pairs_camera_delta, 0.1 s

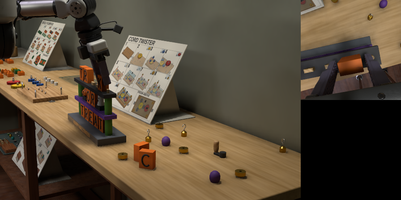R -141 -63 1329, 23 91 33, 44 21 -88, 51. Base. Camera 434, 0 -97 -23

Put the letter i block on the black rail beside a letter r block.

position x=+0 y=-14 z=-3 | base forward=+0 left=+0 turn_left=+0.0
